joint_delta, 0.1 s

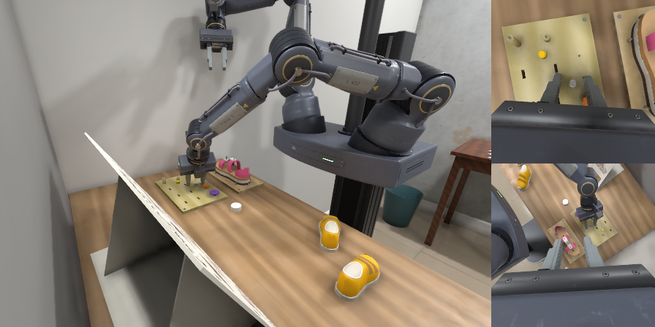R joints 18 -12 -7 108 11 74 89, 334 -310 1183, 24 44 -87, 88 -48 0, 35. L joints -27 88 13 59 -4 34 108, 461 -256 810, -11 -49 -87, -97 23 0, 38. Torso joints 585. Base. Camera 767 447 1173, -55 -75 -37, -81 59 2

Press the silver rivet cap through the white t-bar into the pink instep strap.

L500505500496500499498500
